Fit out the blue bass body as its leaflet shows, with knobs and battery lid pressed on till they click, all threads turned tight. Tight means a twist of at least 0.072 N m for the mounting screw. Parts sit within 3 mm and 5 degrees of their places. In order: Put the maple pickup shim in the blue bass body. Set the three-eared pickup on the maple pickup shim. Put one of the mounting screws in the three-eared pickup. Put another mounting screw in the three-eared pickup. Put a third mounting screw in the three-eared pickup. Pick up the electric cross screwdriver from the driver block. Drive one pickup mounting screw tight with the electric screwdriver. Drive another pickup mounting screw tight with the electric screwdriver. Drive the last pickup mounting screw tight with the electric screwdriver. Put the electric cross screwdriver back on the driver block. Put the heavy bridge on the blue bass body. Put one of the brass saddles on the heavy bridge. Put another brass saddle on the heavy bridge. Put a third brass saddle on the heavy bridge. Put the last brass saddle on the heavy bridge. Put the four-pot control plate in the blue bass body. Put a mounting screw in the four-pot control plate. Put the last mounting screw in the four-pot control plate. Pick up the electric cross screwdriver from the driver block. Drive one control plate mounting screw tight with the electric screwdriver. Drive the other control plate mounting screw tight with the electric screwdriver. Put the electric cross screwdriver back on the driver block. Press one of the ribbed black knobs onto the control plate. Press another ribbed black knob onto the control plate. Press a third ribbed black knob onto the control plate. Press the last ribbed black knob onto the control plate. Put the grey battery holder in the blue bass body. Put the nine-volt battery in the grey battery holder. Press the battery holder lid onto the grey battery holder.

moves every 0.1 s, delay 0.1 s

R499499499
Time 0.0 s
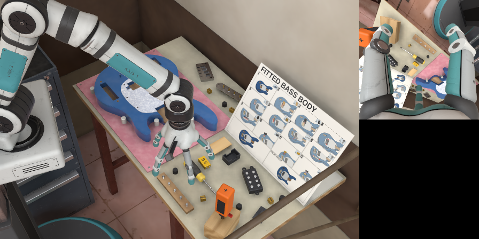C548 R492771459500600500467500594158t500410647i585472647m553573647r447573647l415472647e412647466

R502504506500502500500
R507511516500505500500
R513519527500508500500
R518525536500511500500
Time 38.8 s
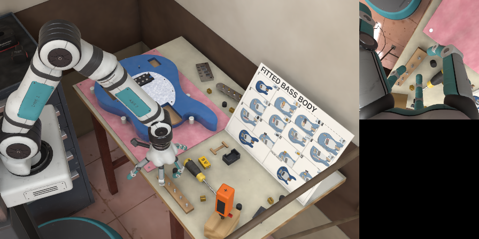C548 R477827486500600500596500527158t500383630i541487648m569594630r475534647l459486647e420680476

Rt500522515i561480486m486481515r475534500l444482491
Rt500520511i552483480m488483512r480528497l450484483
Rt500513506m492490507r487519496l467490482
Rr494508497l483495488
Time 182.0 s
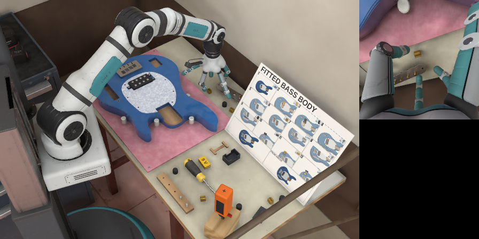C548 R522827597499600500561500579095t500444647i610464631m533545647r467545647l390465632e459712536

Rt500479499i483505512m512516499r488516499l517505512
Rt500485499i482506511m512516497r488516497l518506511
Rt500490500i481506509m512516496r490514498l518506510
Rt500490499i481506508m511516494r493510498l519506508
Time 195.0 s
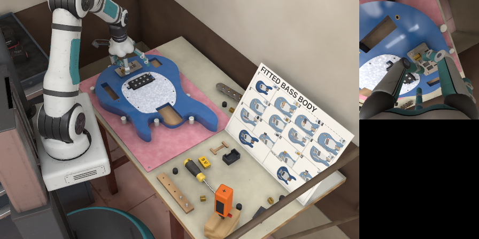C548 R433814611499600507579497561124t500495638i523493646m569595629r448571646l459487647e416684532

Rt500479511r512484506l497499500
Rr512483504
Rr512483503
Rr512483502
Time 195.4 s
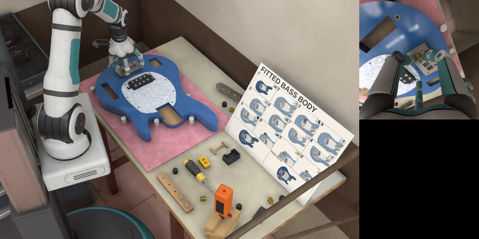C548 R433814611499600507579497561119t500479647i523493646m569595629r462551651l458486647e416684532

Rt500499500r512483500
Rr500500498l498499500
Rr512484497
Rr511485498
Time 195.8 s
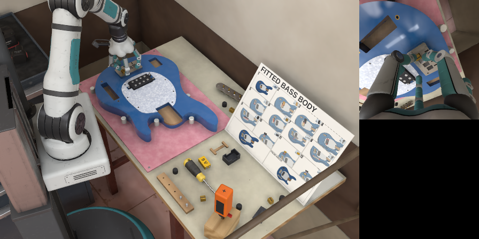C548 R433814611499600507579497561112t500478647i523493646m569595629r469542651l456486647e416684532

Rr510487499
Rr509488498
Rr509488497
hold
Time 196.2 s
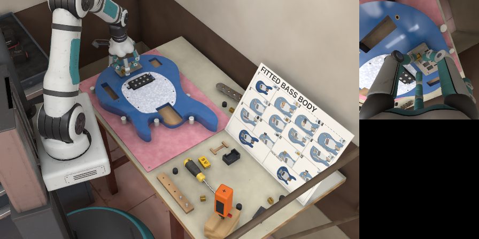C548 R433814611499600507579497561097t500478647i523493646m569595629r483524648l456485647e416684532

hold
hold
hold
R504490499500499500500
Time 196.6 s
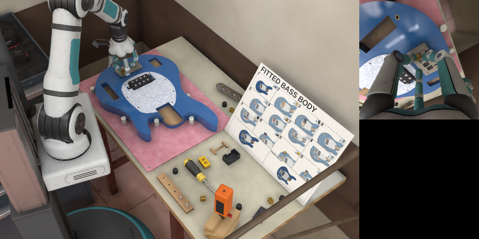C548 R433814611499600507579497561092t500478647i523493646m569595629r487518647l456485647e416684532

R511481499500498500500
R527485500500496499500
R543495501499493499500
R551502502499492499500
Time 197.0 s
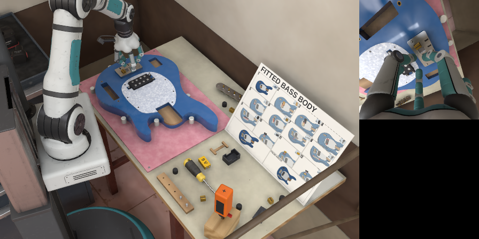C548 R445809611499600507575496566092t500478647i523492646m569595629r487518647l456485647e420684531

R553505501499492499500
R552506500499492499500
R552507499499492499500
R551508495500492499500
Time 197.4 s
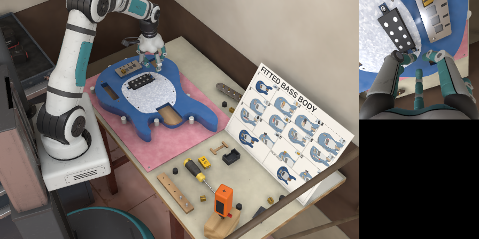C548 R471813612499600505565497576092t500478647i523492646m569595629r487518647l456485647e431690535

R551507491500491499500
R550507488500491499500
R549508485499492499500
R548508481499492499500
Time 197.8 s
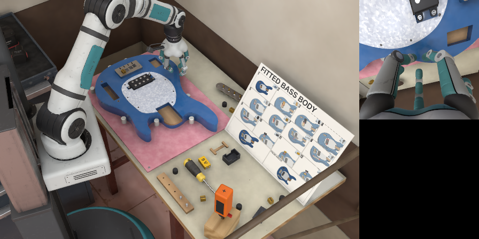C548 R493817606498600503554498584092t500478647i523492646m569595629r487518647l456485647e442697536

R547507478499491498500
R545507474499491498500
R544507472499492499500
R542507470500492500500
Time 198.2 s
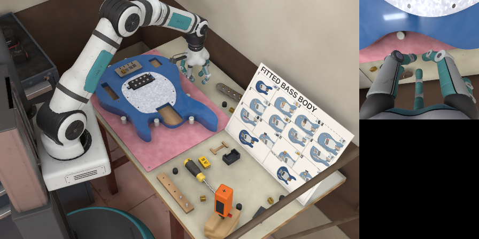C548 R511820596499600502544499590092t500478647i523492646m569595629r487518647l456485647e452702533

R541507468500492499500
R540507466499492499500
R538507465499492499500
R537507465499492499500
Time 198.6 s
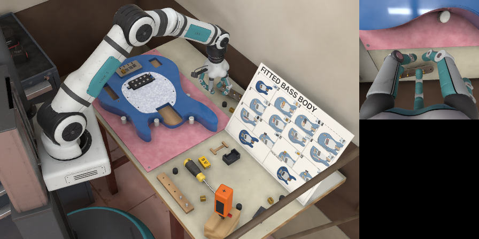C548 R531824580499600501531499595092t500478647i523492646m569595629r487518647l456485647e461706528

R534506466499493499500
R526505473499494499500
R518503481500496499500
R508501490
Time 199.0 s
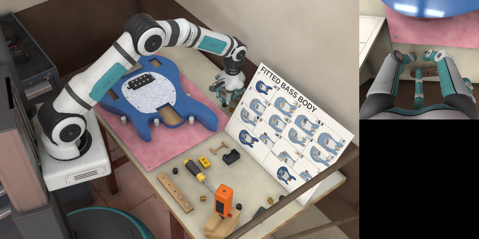C548 R541826570500600500523500597092t500478647i523492646m569595629r487518647l456485647e467710523

hold
hold
hold
hold
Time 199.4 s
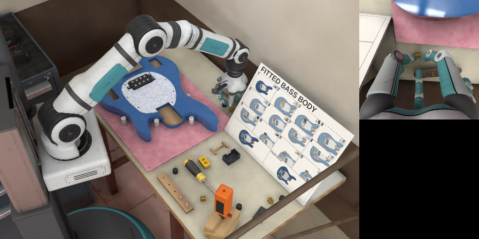C548 R541826570500600500523500597092t500478647i523492646m569595629r487518647l456485647e468710523

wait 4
R500492499
R500486499
R499488499
hold
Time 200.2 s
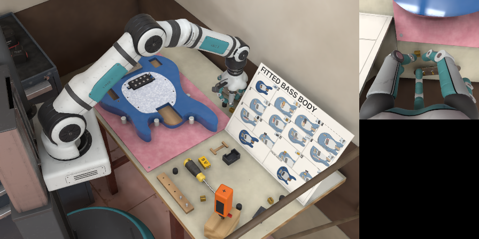C548 R542823570500600501523499597092t500478647i523492646m569595629r487518647l456485647e467708522

hold
hold
Ri509497500m497496504l508503503
Ri517495504m491488511
Ri519494505m489485512l518506495
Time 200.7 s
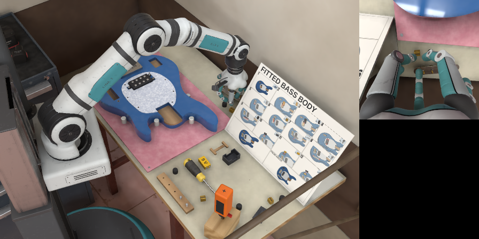C548 R541823570500600500523500597089t500478647i530490647m566591633r487518647l460487649e467708522

Ri519494504m489485511l518506494
Ri519494502m488484509l518506493
Ri520493500m488484508l517505492
Ri520493499m488484507l516505491
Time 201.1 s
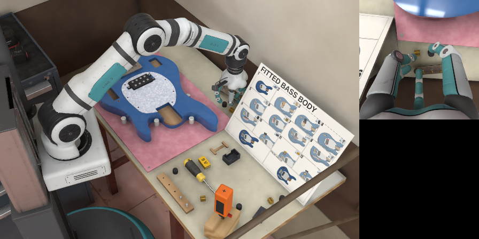C548 R541823570500600500523500597073t500478647i554483652m552572646r487518647l481494641e467708522

Ri520493498m490486504l515505490
Ri520494496m493490502l514505489
Ri520494495m495493500l513505488
Ri519494493m496494500l512504487
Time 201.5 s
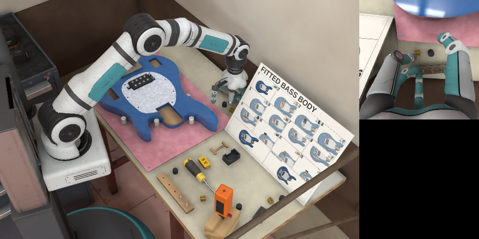C548 R541823570500600500523500597062t500478647i574476649m542558650r487518647l497499630e467708522

Ri516495493m496494499l511504487
Ri513496494m496494499l510503486
Rm496495499l509503485
Rm496495498l508502485
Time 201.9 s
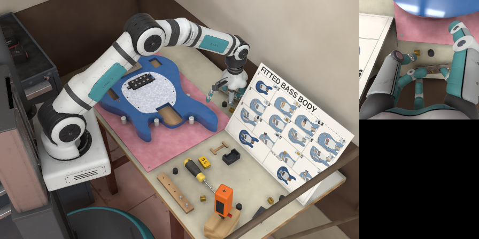C548 R541823570500600500523500597056t500478647i594470642m537551649r487518647l510504614e467708522

Rm496495498l507502485
Rm497496498l506502486
R500498499
R497489501
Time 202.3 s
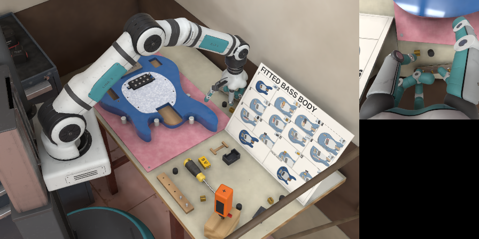C548 R541823570500600500523500597051t500478647i596469641m533545647r487518647l518506597e467708522

R493480504500502500500
R479482514500507500500
R467492524500511500500
R473503519500513500500
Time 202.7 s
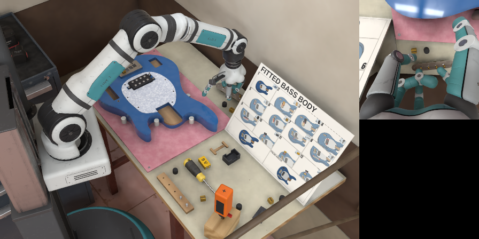C548 R535817574500600500530500595051t500478647i596469641m533545646r487518647l520507594e461703524

R490511504500513501500
R513514485500508501500
R529513474
R526513476
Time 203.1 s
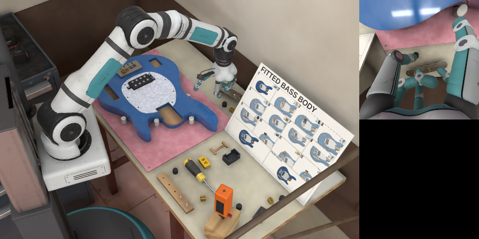C548 R535822574500600500544500590051t500478647i596469641m533545646r487518647l520507594e465707524

R514513485
R505508494
R501503498
hold
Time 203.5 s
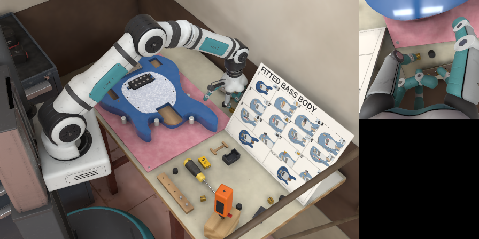C548 R541826569499600500544500590051t500478647i596469641m533545646r487518647l520507593e468710523

hold
hold
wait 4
R499509499500501500500
R499518499500502500500
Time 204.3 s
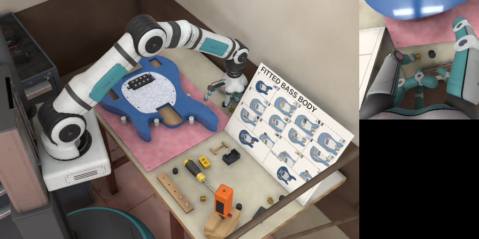C548 R541830569500600500544500590051t500478647i596469641m533545646r487518647l520507593e468711523

R499519499500502500500
R499514499
R500507499
hold
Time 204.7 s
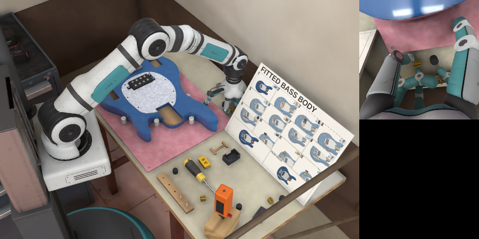C548 R541835569500600500546500589051t500478647i596469641m533545646r487518647l520507593e470714524

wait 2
R499499499t500504500r502498500
hold
Rt500504500r502498500
Rt500504500r502497500
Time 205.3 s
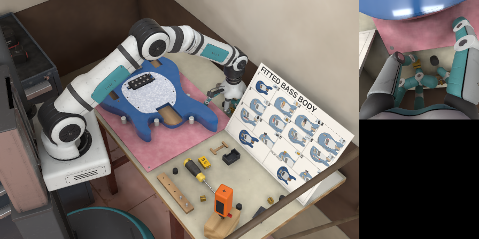C548 R541835569500600500546500589047t500482647i596469641m533545646r489516647l520507593e470714524

Rt500504500
Rt500504500r502497500
Rt500504500
Rr502497500
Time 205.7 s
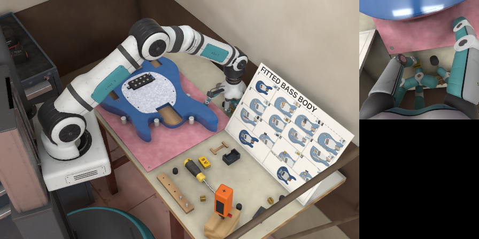C548 R541835569500600500546500589041t500486647i596469641m533545646r490513647l520507593e470714524

hold
Rt500503499
Rt500503498r501497500
Rt500504497
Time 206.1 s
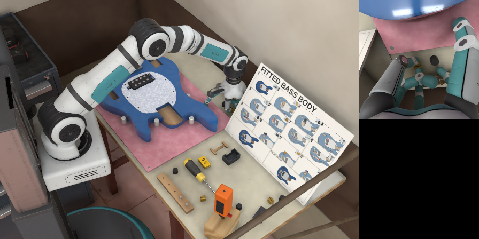C548 R541835569500600500546500589040t500488647i596469641m533545646r491513648l520507593e470714524

R499497499
R496488501r500497500
R491479506t500501499r501496499
R478477517500501500500
